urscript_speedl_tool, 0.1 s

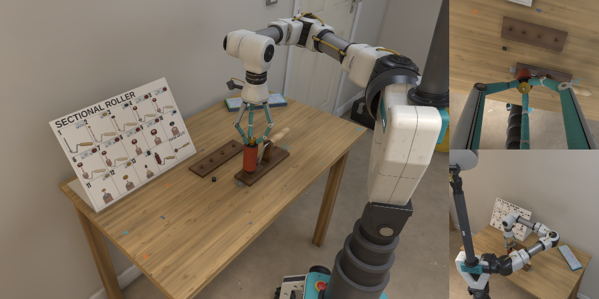R 92 614 887, 0 100 -1, 86 0 50, 24, tips 0 -18 199, 18 6 199, -14 12 199. Base. Camera 1555, 0 59 80, 100 -1 0

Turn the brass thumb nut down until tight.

speedl(in_tool([0.006, 0.002, -0.008, 0.01, 0.00, 1.69]), a=5)
rq_move(241)
set_thumb([0.000, 0.000, 0.000])
set_index([-0.012, 0.004, -0.001])
set_middle([0.000, 0.000, 0.000])
set_base([0.000, 0.000, 0.00])
